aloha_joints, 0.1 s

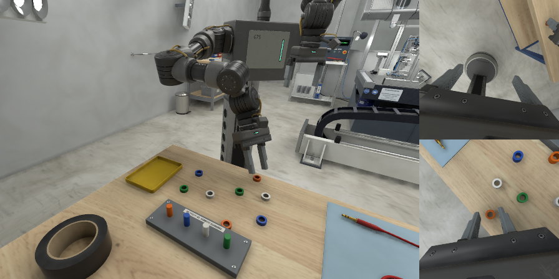R joints 73 40 -79 93 -64 -29 117, 640 -258 44, 47 12 -88, 25 -97 0, 40. L joints 137 -9 -126 100 -39 39 -159, 457 -26 257, 0 0 -100, 0 -100 0, 110. Torso joints 752. Camera 1084 -534 390, -86 23 -45, 25 97 3
[2.392, -0.152, -2.198, 1.739, -0.679, 0.684, -2.768, 1.00, 1.268, 0.705, -1.379, 1.623, -1.121, -0.501, 2.050, 0.36, 0.752]

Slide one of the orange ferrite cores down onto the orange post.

[2.392, -0.152, -2.198, 1.738, -0.679, 0.685, -2.768, 1.00, 1.241, 0.700, -1.384, 1.601, -1.083, -0.511, 2.017, 0.36, 0.752]
